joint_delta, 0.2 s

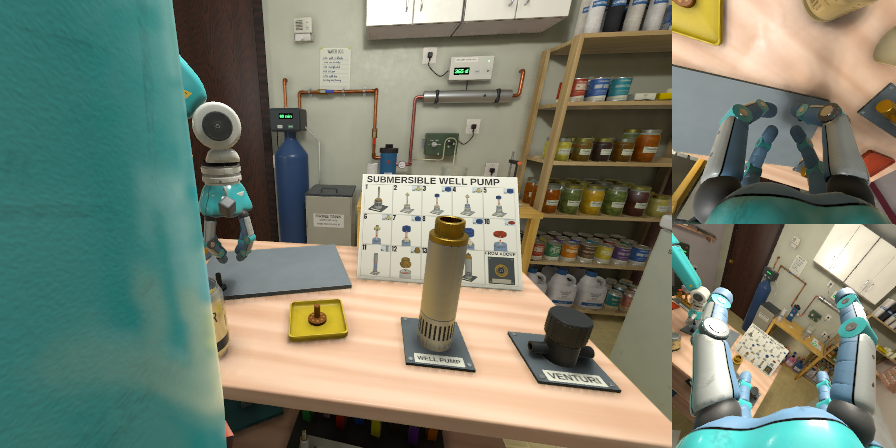R joints 76 13 -2 122 64 -84 125, 369 14 599, 31 95 -7, 91 -32 -25, 126, tips 0 -73 123, 72 0 123, 0 72 123, -72 0 123. L joints 37 123 -84 122 -81 40 -136, 193 572 95, -1 0 -100, -79 -62 1, 25, tips 0 19 123, 19 0 123, 0 -19 123, -19 0 123. Torso joints 430. Base. Head 60 19. Camera 124 81 307, 48 82 -33, 86 -51 0

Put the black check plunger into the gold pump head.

L477498459468518446456501t500500500i500500500m500500500r500500500
